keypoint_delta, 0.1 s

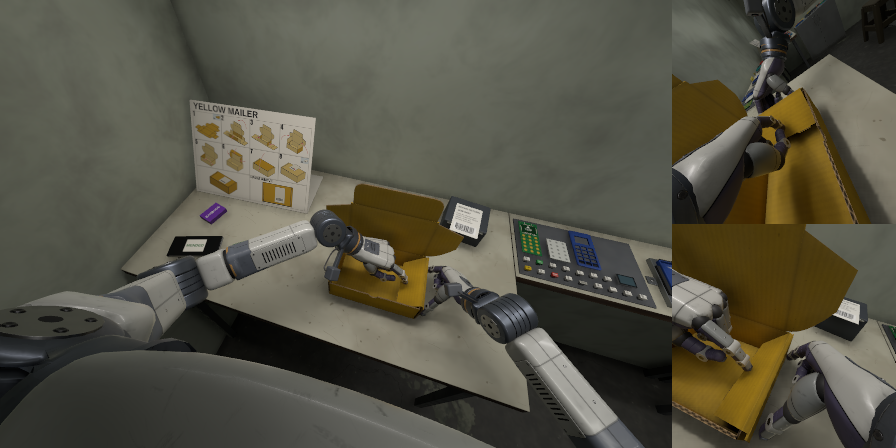R 236 643 283, -45 88 12, 26 1 97, 72, tips 15 -12 123, 16 106 124, 7 44 74, -10 40 66, -22 39 59. L 120 634 317, 20 98 -3, -97 21 12, 0, tips 32 -78 94, 28 -109 121, 5 -40 64, -10 -38 59, -22 -37 54. Head 18 52. Camera 1533, 0 79 61, 100 0 0

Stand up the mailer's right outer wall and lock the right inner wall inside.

R500500500501500504499500496t500500500i500500500m500500500r500500500l501500500 L500500500496502501505500500t500500500i500502501m500500500r500500500l500500500
